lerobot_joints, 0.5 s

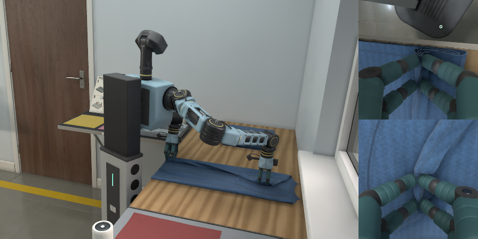R joints 116 119 -125 94 -101 78 133, 255 -614 34, 4 2 -100, 90 44 5, 0, tips 18 -8 129, 19 6 128, -19 8 129, -19 -7 129. L joints 80 -9 -111 111 81 -63 -32, 137 -118 28, -23 -11 -97, 87 42 -26, 0, tips 18 10 129, 19 -6 128, -19 -8 129, -19 8 129. Torso joints 692. Base. Camera -1143 -1256 779, 73 62 -30, 66 -75 5
{"right_j1.pos": 116.1, "right_j2.pos": 119.2, "right_j3.pos": -124.6, "right_j4.pos": 93.8, "right_j5.pos": -101.3, "right_j6.pos": 77.9, "right_j7.pos": 133.3, "right_grip.pos": 0, "right_thumb_x.pos": 18.4, "right_thumb_y.pos": -8.5, "right_thumb_z.pos": 129.0, "right_index_x.pos": 18.6, "right_index_y.pos": 6.3, "right_index_z.pos": 128.4, "right_middle_x.pos": -18.6, "right_middle_y.pos": 8.1, "right_middle_z.pos": 129.2, "right_ring_x.pos": -18.6, "right_ring_y.pos": -7.4, "right_ring_z.pos": 128.9, "left_j1.pos": 79.9, "left_j2.pos": -9.2, "left_j3.pos": -111.2, "left_j4.pos": 111.3, "left_j5.pos": 81.2, "left_j6.pos": -63.1, "left_j7.pos": -32.4, "left_grip.pos": 0, "left_thumb_x.pos": 18.5, "left_thumb_y.pos": 9.8, "left_thumb_z.pos": 129.2, "left_index_x.pos": 18.6, "left_index_y.pos": -5.6, "left_index_z.pos": 128.1, "left_middle_x.pos": -18.6, "left_middle_y.pos": -8.3, "left_middle_z.pos": 129.2, "left_ring_x.pos": -18.6, "left_ring_y.pos": 8.1, "left_ring_z.pos": 129.1, "t1.pos": 692.4, "forward.pos": 0.0, "left.pos": 0.0, "turn_left.pos": 0.0}

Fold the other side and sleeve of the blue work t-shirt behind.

{"right_j1.pos": 115.5, "right_j2.pos": 118.4, "right_j3.pos": -125.2, "right_j4.pos": 93.6, "right_j5.pos": -102.1, "right_j6.pos": 77.7, "right_j7.pos": 134.1, "right_grip.pos": 0, "right_thumb_x.pos": 18.4, "right_thumb_y.pos": 8.5, "right_thumb_z.pos": 120.0, "right_index_x.pos": 18.6, "right_index_y.pos": -18.7, "right_index_z.pos": 112.4, "right_middle_x.pos": -18.6, "right_middle_y.pos": -20.0, "right_middle_z.pos": 112.2, "right_ring_x.pos": -18.6, "right_ring_y.pos": 18.6, "right_ring_z.pos": 112.9, "left_j1.pos": 79.7, "left_j2.pos": -9.4, "left_j3.pos": -111.2, "left_j4.pos": 111.3, "left_j5.pos": 81.1, "left_j6.pos": -63.0, "left_j7.pos": -32.0, "left_grip.pos": 0, "left_thumb_x.pos": 18.5, "left_thumb_y.pos": -8.2, "left_thumb_z.pos": 120.2, "left_index_x.pos": 18.6, "left_index_y.pos": 19.4, "left_index_z.pos": 113.1, "left_middle_x.pos": -18.6, "left_middle_y.pos": 18.8, "left_middle_z.pos": 112.2, "left_ring_x.pos": -18.6, "left_ring_y.pos": -18.9, "left_ring_z.pos": 112.1, "t1.pos": 692.4, "forward.pos": 0.0, "left.pos": 0.0, "turn_left.pos": 0.0}
